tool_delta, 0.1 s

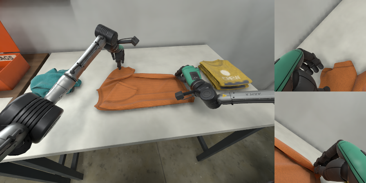R 215 388 458, -10 74 67, -10 -68 73, 0, tips 16 45 125, 22 55 127, 5 50 127, -13 47 122, -28 49 110. L -85 371 534, 0 100 0, -8 0 -100, 42, tips 15 -18 124, 21 -75 125, 4 -75 125, -13 -76 122, -27 -78 109. Base. Head -4 36. Camera 422, 1 74 67, 100 -1 0

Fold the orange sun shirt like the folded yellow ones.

R500500500500500500501t504537479i497474488m500487492r500500500l500500500 L501501507500500500499t500500500i500500500m500500500r501501500l500500500
